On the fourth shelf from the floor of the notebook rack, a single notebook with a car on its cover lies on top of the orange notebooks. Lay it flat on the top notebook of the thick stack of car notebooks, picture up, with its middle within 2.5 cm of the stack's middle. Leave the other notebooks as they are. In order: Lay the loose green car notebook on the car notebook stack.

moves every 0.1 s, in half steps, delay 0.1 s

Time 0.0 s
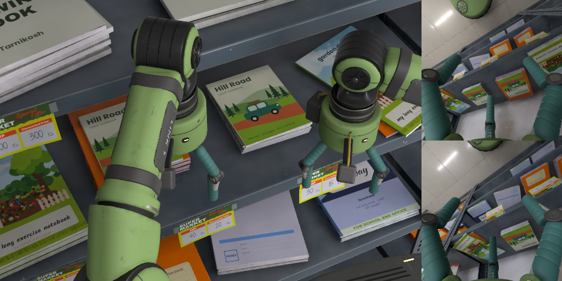C548 R546707420500600500408500461102e609669396 L486683398500600500408500461102e474661339

hold
R500496500 L500494500
R500482500e500482500 L500482500e500482500
R500464500e500464500 L500464500e500464500
R500446500e498450500 L500448500e502450502
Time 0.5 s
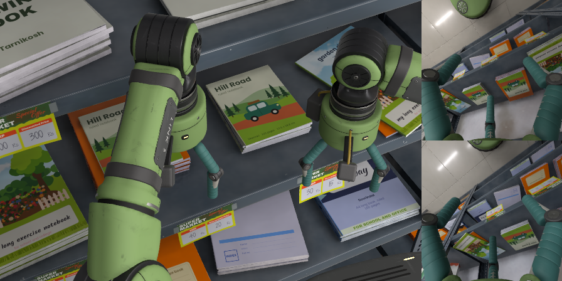C548 R546705420500600500408500461102e609668396 L486681399500600500408500461102e475661340

R500442498e498448500 L500440498e512448502
R500442498e498450498 L500442500e514448502
R500448500e498450500 L502448500e510448498
R500454502e500452500 L500454500e496452500
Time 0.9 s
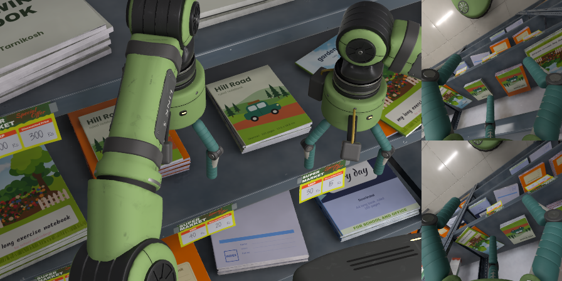C548 R546694420500600500408500461102e608659396 L486670398500600500408500461102e476651340

R500466502e504454502 L500466500e482454496
Le484472496
hold
L500500500
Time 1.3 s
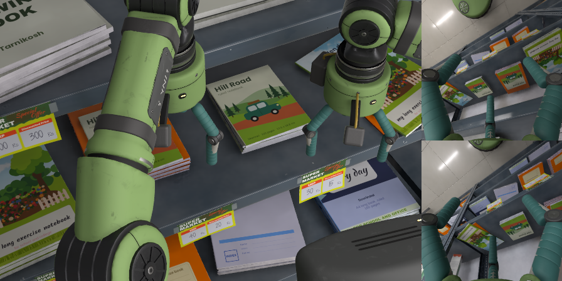C548 R546689420500600500408500461102e609651396 L486665398500600500408500461102e474643339

hold
hold
hold
L500510506508496504500e488498486
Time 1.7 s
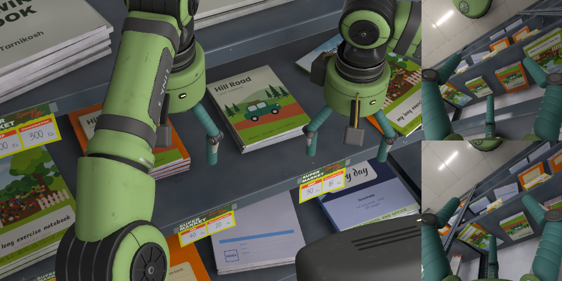C548 R546689420500600500408500461102e609651396 L486664399500600500408500461102e474643339

L500522516520490506495e470496472
L502542532542482504500e440500444
L506556544560474496491e412514430
L512572556576470476500e368546431
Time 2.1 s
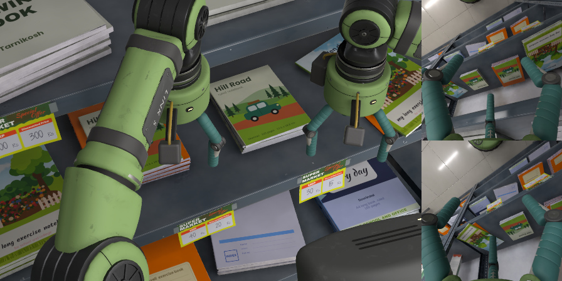C548 R546689420500600500408500461102e609651396 L486670403497599516411505454095e469643335

L516580564582472452496e340584443
L520580564574478424500e336614453
L520576560560488404497e358628461
L522570552537498390500e382636477
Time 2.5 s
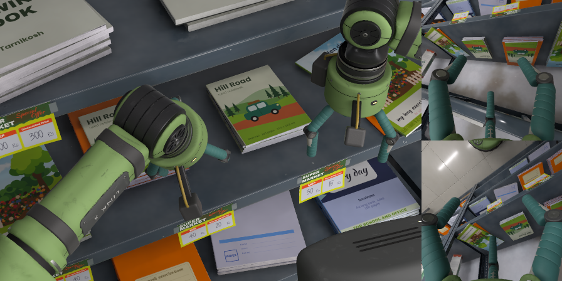C548 R546689420500600500408500461102e609651396 L490684414520577560430554453087e444655324

L522566548519504384496e404642498
L514562546497502384500
L502558548477494388495
L490556548460482394500
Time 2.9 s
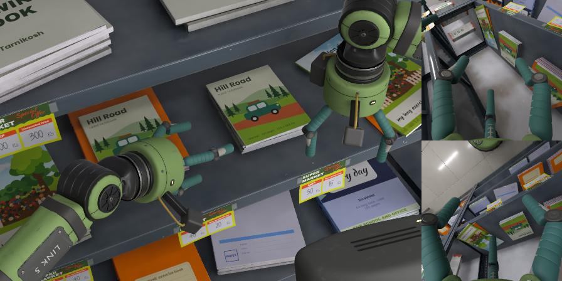C548 R546689420500600500408500461102e609651396 L494696422563541566485590459079e425679323

R500500500 L482552550448472402496
L476546546440460410500
L472542544438450418496
L468536542438440424500
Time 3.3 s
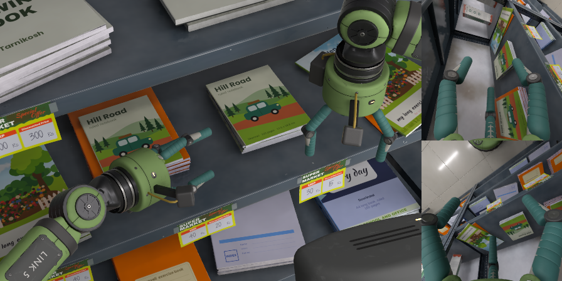C548 R545689420500600500408500461102e609651396 L490705432569522569545561436071e421694328

L466532540440434428496
L462528540444430428500
L458530540448426426496e544414524
L456530540456424424500e540438532
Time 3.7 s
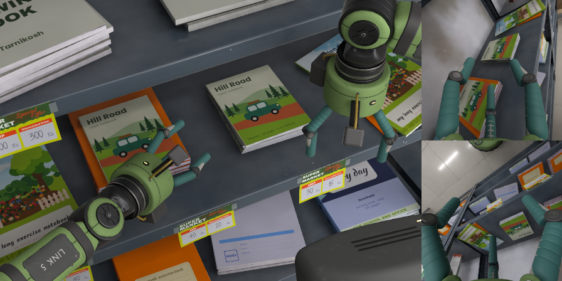C548 R546689420500600500408500461102e609651396 L484711439547524585587506451063e425682330

L456532538462424422497e534462540
L458530536470424420500e520492546
L458528534476422418496e512512550
L460530534482422416500e510524556
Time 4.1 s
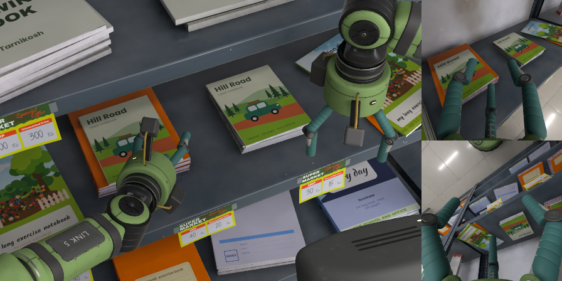C548 R546689420500600500408500461102e609651396 L476717446516530594588453500055e432674336

L460530534488420416496
L462528534496420418500
L462526534504420420497
L464526530510424426500
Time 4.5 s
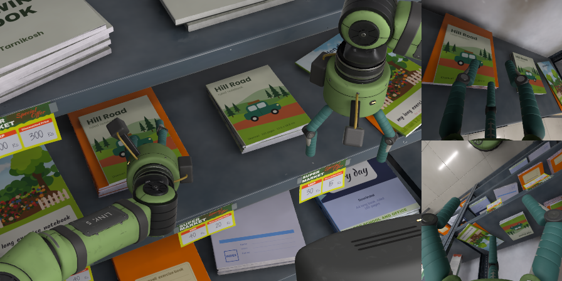C548 R546689420500600500408500461102e609651396 L469722453486537592541418540048e434679347

L468524526512430434500e526530556
L476518518512446450500
L484510512510462466500
L492504506506480482500
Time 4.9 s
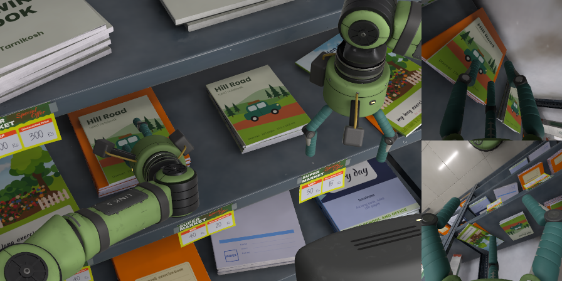C548 R546689420500600500408500461102e609651396 L464726457465542584489409540047e439685358

hold
hold
hold
hold
L496500510
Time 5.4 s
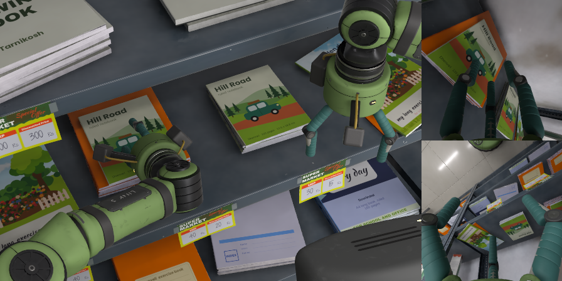C548 R546689420500600500408500461102e609651396 L463727458462542582481409538047e440687360

L490502522
L478506544
L470510564
L460514582
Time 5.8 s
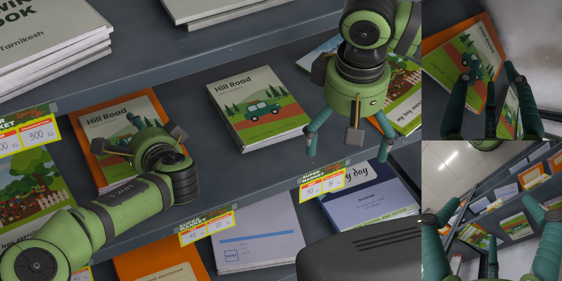C548 R546689420500600500408500461102e609651396 L460727463462542582482409538047e441688361

L456514594e536524544
L452514598e544526550
L454512598
L456512594
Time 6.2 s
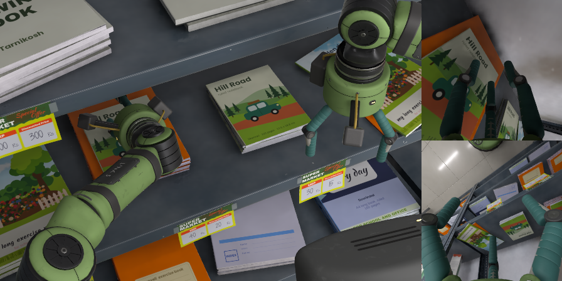C548 R546689420500600500408500461102e609651396 L452730480462543582481410538047e447692369

L460514586
L468516568
L478520548
L488524526
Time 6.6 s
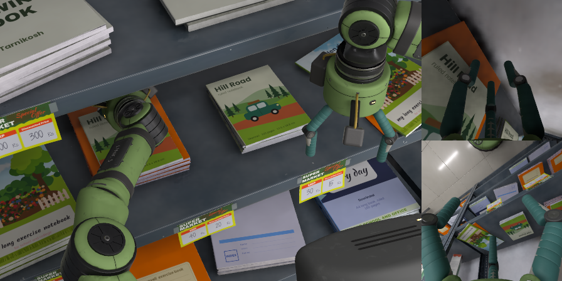C548 R546689420500600500408500461102e609651396 L446733495462543582481410538047e458700378

L494524510
L502516494
L508506482
L516500466
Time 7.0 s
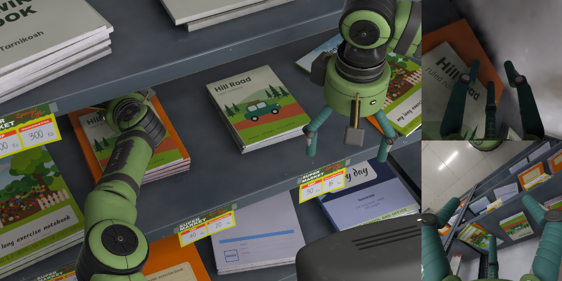C548 R546689420500600500408500461102e609651396 L445737497462542582482409538047e462705381

L522498454e454466470
L520500456
L516498466
L510492478
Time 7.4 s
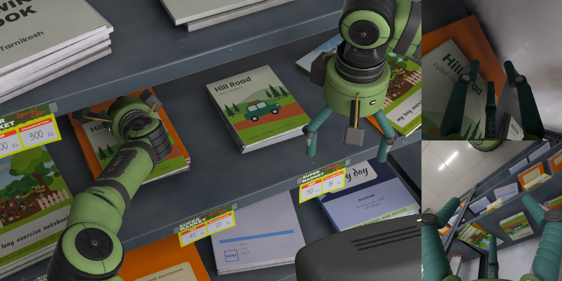C548 R546689420500600500408500461102e609651396 L449736489462542582482409538047e454700376

L508484482
L514480474500500500500
L520480460502500502500
L530488438506500504500
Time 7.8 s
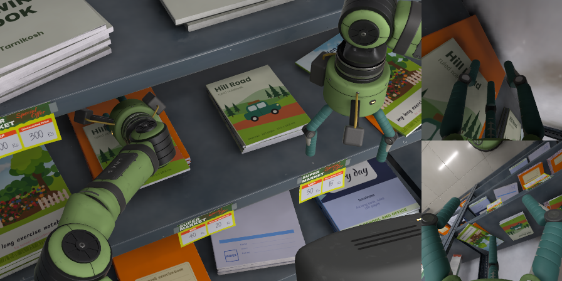C548 R546689420500600500408500461102e609651396 L451733485462542582482409538047e451697373

L538496420508500504500e460480462
L544504408510500504500e460484460
L546504404510500504500
L548504402510500506500
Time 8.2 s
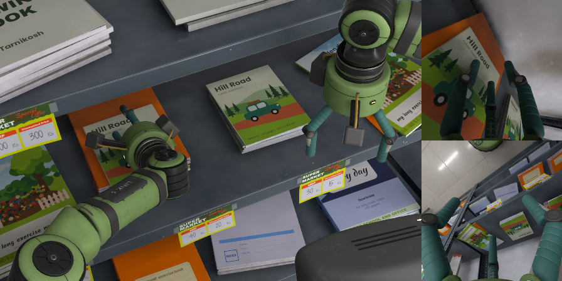C548 R546689420500600500408500461102e609651396 L458733470461536585484407533047e444693366

L550504400510498506500
L550504400510498506500e482498480
L548506404510500504500e492496488
L542510416510500504500
